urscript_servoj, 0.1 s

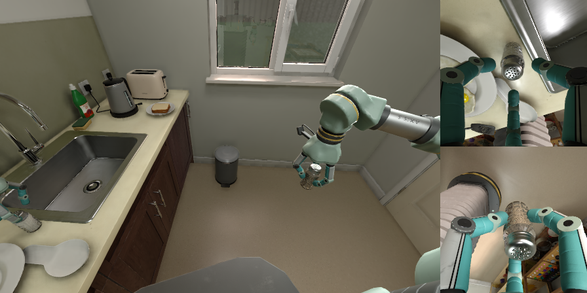R joints 93 76 -85 123 -126 119 -59, 372 -386 235, 0 0 -100, -42 -91 0, 32, tips 0 -17 145, 22 16 147, -23 16 146. L joints 95 58 -107 64 -111 95 -44, 539 519 158, 0 0 -100, 94 -34 0, 55, tips 0 36 147, 31 -18 147, -31 -18 147. Torso joints 466. Base. Head -15 40. Camera 108 -23 652, 74 -20 -65, -27 -96 0
servoj([1.6216, 1.3330, -1.4814, 2.1394, -2.1934, 2.0715, -1.0261]) # right
rq_move(198) # right
set_thumb([0.000, -0.017, 0.145]) # right
set_index([0.022, 0.016, 0.147]) # right
set_middle([-0.023, 0.016, 0.146]) # right
servoj([1.6585, 1.0108, -1.8696, 1.1094, -1.9308, 1.6632, -0.7721]) # left
rq_move(156) # left
set_thumb([0.000, 0.036, 0.147]) # left
set_index([0.031, -0.018, 0.147]) # left
set_middle([-0.031, -0.018, 0.147]) # left
set_torso([0.466])
set_base([0.000, 0.000, 0.0000])
set_head([-0.2698, 0.6976])

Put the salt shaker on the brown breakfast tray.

servoj([1.6225, 1.3327, -1.4812, 2.1396, -2.1937, 2.0732, -1.0266]) # right
rq_move(225) # right
set_thumb([0.000, -0.007, 0.140]) # right
set_index([0.001, 0.009, 0.138]) # right
set_middle([-0.003, 0.008, 0.137]) # right
servoj([1.5858, 0.9978, -1.8506, 1.0754, -1.9099, 1.5963, -0.7626]) # left
set_index([0.030, -0.018, 0.147]) # left
set_base([0.000, 0.000, 0.0001])
set_head([-0.2698, 0.6965])
